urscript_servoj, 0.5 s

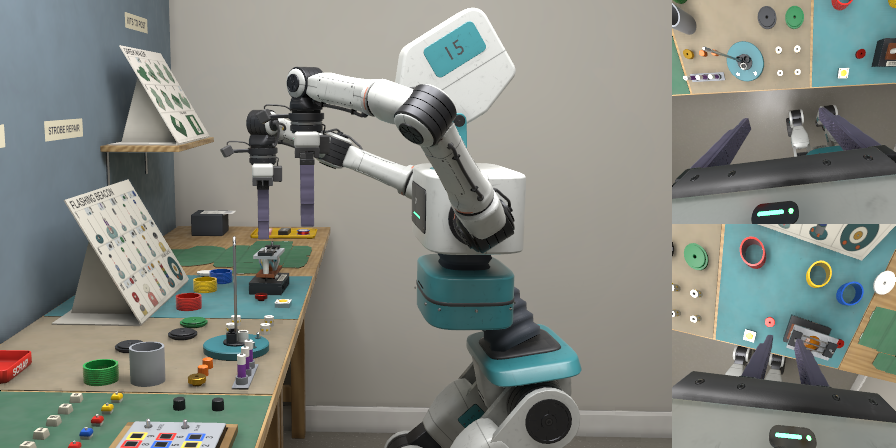R joints 111 25 -88 79 -73 104 -125, 496 -123 155, 0 0 -100, 2 -100 0, 41. L joints 147 37 -117 95 -46 98 -129, 397 193 242, 0 0 -100, 0 -100 0, 128. Torso joints 208. Base. Camera 414 1798 476, -5 -99 -15, -100 5 0
servoj([1.9400, 0.4349, -1.5367, 1.3782, -1.2748, 1.8161, -2.1782]) # right
rq_move(173) # right
servoj([2.5713, 0.6371, -2.0419, 1.6533, -0.7969, 1.7152, -2.2599]) # left
rq_move(0) # left
set_torso([0.208])
set_base([0.000, 0.000, 0.0000])

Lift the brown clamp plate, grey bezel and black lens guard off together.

servoj([1.9230, 0.6381, -1.5476, 1.5186, -1.2949, 1.8141, -2.0670]) # right
rq_move(39) # right
servoj([2.5714, 0.6376, -2.0420, 1.6542, -0.7973, 1.7151, -2.2597]) # left
